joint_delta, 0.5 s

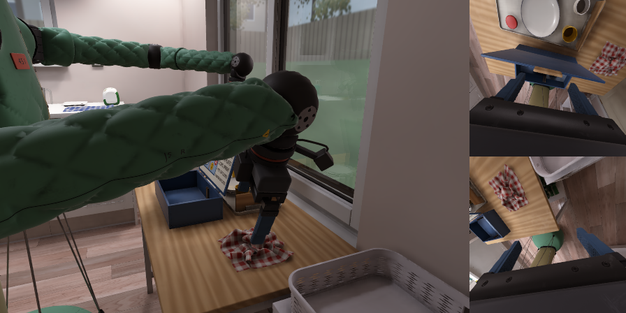R joints 11 70 -7 105 94 -96 25, 620 -567 293, -8 38 -92, -12 -92 -37, 110. L joints 87 36 -92 93 102 -93 63, 779 118 345, -28 -2 -96, 8 -100 0, 86. Torso joints 722. Base. Camera 447 -1022 531, 29 92 -28, 95 -30 0

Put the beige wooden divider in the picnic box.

R629471345493500525525500 L501500500501500500501500 T499 B500500500
